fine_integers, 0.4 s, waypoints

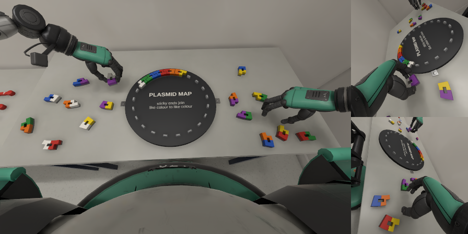R 281 -349 68, 2 0 -100, 59 81 2, 47, tips 15 16 125, 23 78 126, 6 78 125, -10 40 66, -22 39 60. L 460 225 79, 0 0 -100, -20 98 0, 25, tips 15 -27 124, 24 -67 125, 6 -66 125, -10 -42 56, -22 -42 51. Base. Head -2 58. Camera 107 -3 444, 44 -2 -90, -4 -100 0
28118,-34866,6790,9623,29691,180,4698,1464,1602,12470,2340,7797,12566,607,7803,12538,-1019,4045,6627,-2165,3880,5966,46006,22451,7870,-3191,31219,36,2484,1491,-2654,12393,2385,-6652,12518,608,-6625,12506,-1042,-4249,5593,-2190,-4164,5077,0,0,0,-435,10168

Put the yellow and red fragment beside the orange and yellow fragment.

23760,-40090,4438,8729,30035,22,4716,1473,1583,12471,2338,7809,12567,604,7807,12535,-1023,4053,6638,-2142,3877,5969,44768,15063,6801,5053,30963,72,1015,1651,-4766,11701,2260,-5572,12220,598,-5478,12097,-1064,-4272,5577,-2116,-4086,5141,-13,-8,-2,-429,10164
